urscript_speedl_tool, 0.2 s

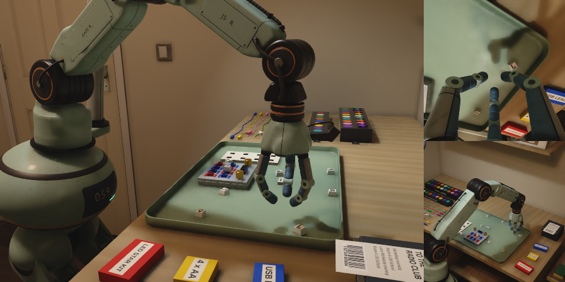R 129 290 633, -1 100 0, -37 0 -93, 28, tips 0 -22 146, 19 11 147, -19 11 147. Base. Camera 352, -1 27 96, 100 4 0

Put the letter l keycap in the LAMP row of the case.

speedl(in_tool([0.109, 0.103, 0.067, 0.00, 0.00, -0.21]), a=5)
rq_move(204)
set_thumb([0.000, 0.000, 0.000])
set_index([0.000, 0.000, 0.000])
set_middle([0.000, 0.000, 0.000])
set_base([0.000, 0.000, 0.00])
